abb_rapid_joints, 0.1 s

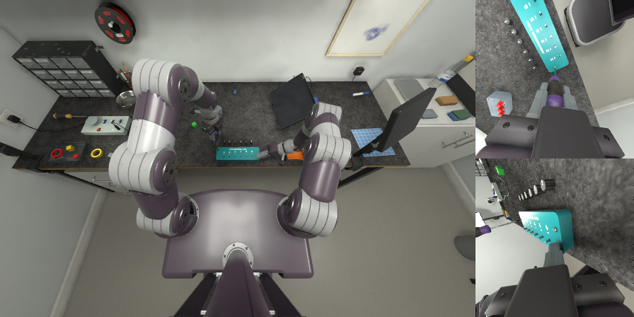R joints 18 69 23 82 67 57 -83, 410 -122 46, -1 81 -58, 1 -58 -81, 0. L joints -11 23 32 91 0 34 -115, 445 112 203, 0 0 -100, -81 58 0, 29. Torso joints 751. Base. Head 0 64. Camera 2 0 855, 44 0 -90, 0 -100 0
T_ROB_R: MoveAbsJ [18.0,68.6,23.4,81.7,67.4,56.5,-83.3], vmax, fine, tool0;
T_ROB_R: g_MoveTo 0.0;
T_ROB_L: MoveAbsJ [-11.2,23.4,31.5,91.2,0.2,33.7,-114.8], vmax, fine, tool0;
T_ROB_L: g_MoveTo 29.1;
Set_torso [750.8];
Set_base [0.0,0.0,0.0];
Set_head [0.0,64.1];

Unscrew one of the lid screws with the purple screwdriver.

T_ROB_R: MoveAbsJ [17.4,69.1,23.5,81.4,67.8,55.0,-83.3], vmax, fine, tool0;
T_ROB_L: MoveAbsJ [-11.4,23.9,31.9,91.1,-0.1,32.5,-103.3], vmax, fine, tool0;
T_ROB_L: g_MoveTo 0.3;
Set_torso [749.8];
Set_base [0.2,0.0,0.0];
